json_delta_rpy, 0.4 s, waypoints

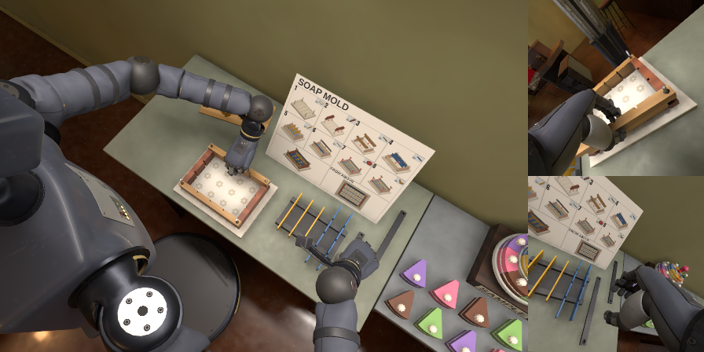R 439 -371 200, 0 0 -100, 100 0 0, 36, tips 15 21 125, 21 73 125, 4 72 125, -12 73 122, -27 75 109. L 434 41 70, 2 -3 -100, 98 22 1, 13, tips 15 -31 125, 24 -59 125, 7 -58 125, -10 -43 56, -22 -42 51. Base. Camera 200 -334 1054, 25 28 -93, 75 -66 1

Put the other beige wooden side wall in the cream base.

{"right": {"position": {"x": 0.4, "y": 0.3, "z": -0.1}, "thumb": {"thumb_x": 0.2, "thumb_y": -0.1, "thumb_z": 0.0}, "index": {"index_x": 0.0, "index_y": 0.1, "index_z": 0.0}, "middle": {"middle_x": 0.0, "middle_y": 0.2, "middle_z": 0.1}, "ring": {"ring_x": 0.0, "ring_y": -0.1, "ring_z": 0.0}, "little": {"little_x": 0.2, "little_y": -0.3, "little_z": -0.2}}, "left": {"position": {"x": 0.2, "y": -0.4, "z": -9.9}, "grip": 0.00, "thumb": {"thumb_x": 1.0, "thumb_y": -18.4, "thumb_z": -6.0}, "index": {"index_x": -2.2, "index_y": 7.8, "index_z": -2.4}, "middle": {"middle_x": -1.1, "middle_y": 10.4, "middle_z": -5.0}, "ring": {"ring_x": -0.1, "ring_y": -0.2, "ring_z": -0.1}, "little": {"little_x": 0.7, "little_y": 0.8, "little_z": 0.8}}}
